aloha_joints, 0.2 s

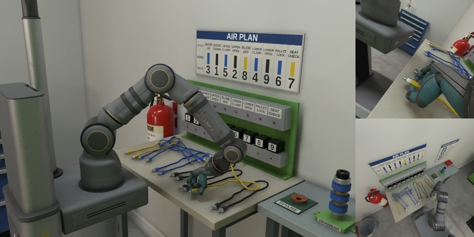R joints 29 41 -15 99 26 82 -138, 303 -172 866, -34 2 -94, 6 100 0, 2, tips 16 29 90, 16 48 91, 5 39 51. Torso joints 554. Base. Camera -360 -957 1426, 58 76 -28, 80 -61 0
[0.512, 0.722, -0.270, 1.734, 0.455, 1.429, -2.409, 0.02, 0.016, 0.029, 0.090, 0.016, 0.048, 0.091, 0.005, 0.039, 0.051, 0.554, 0.000, 0.000, 0.000]

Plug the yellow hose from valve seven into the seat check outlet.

[0.505, 0.649, -0.276, 1.739, 0.436, 1.489, -2.380, 0.00, 0.017, 0.040, 0.084, 0.018, 0.036, 0.085, 0.006, 0.038, 0.052, 0.554, 0.000, 0.000, 0.000]
